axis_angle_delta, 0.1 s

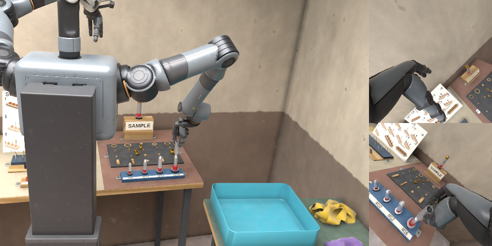R 412 -405 161, -1 8 -100, 93 37 2, 9, tips 18 29 123, 25 64 125, 6 45 64, -14 43 57. L 610 -22 574, 0 0 -100, -100 0 0, 96, tips 17 13 122, 29 -106 123, 6 -107 125, -18 -107 121. Camera -1084 -203 875, 92 -13 -38, -11 -99 9

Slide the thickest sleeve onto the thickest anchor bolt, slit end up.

right position: 0.0 0.0 0.0; gripper: 0.0; thumb: 0.2 0.8 -0.2; index: -0.1 -0.9 -0.3; middle: 0.0 0.0 0.0; ring: 0.0 0.0 0.0
left position: 0.0 0.0 0.0
